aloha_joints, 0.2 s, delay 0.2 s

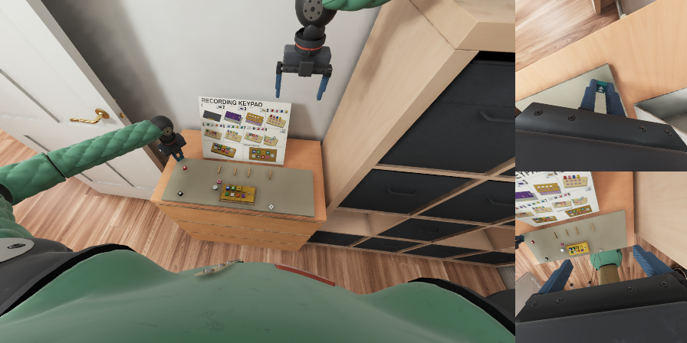R joints 127 30 -126 120 113 -63 74, 637 -60 460, 0 0 -100, 0 -100 0, 110. L joints 34 62 -56 102 62 -77 88, 665 453 47, 0 0 -100, 80 -61 0, 18. Torso joints 839. Camera 134 11 804, 54 5 -84, 10 -100 0
[0.590, 1.084, -0.986, 1.784, 1.091, -1.345, 1.543, 0.16, 2.222, 0.530, -2.191, 2.090, 1.964, -1.107, 1.291, 1.00, 0.839]

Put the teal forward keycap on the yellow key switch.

[0.653, 1.068, -1.078, 1.936, 1.060, -1.396, 1.147, 0.13, 2.222, 0.530, -2.191, 2.089, 1.964, -1.108, 1.291, 1.00, 0.838]
